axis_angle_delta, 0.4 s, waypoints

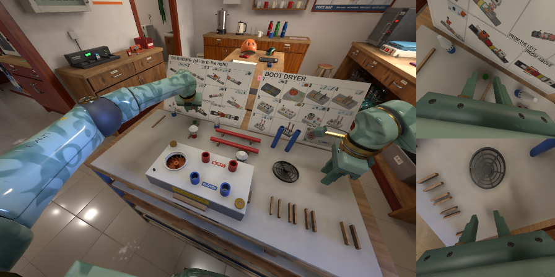R 450 -312 106, 0 0 -100, 93 -36 0, 35. L 740 200 112, 50 7 -86, 12 -99 -1, 35. Base. Camera 156 14 494, 71 12 -70, 17 -98 0

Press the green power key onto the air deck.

right position: 0.0 0.0 0.0; rotation: 0.28 -0.34 0.90 0.6
left position: 1.6 0.0 -4.2; rotation: 0.00 -0.23 0.97 11.8
base: 0.0 0.0 0.0
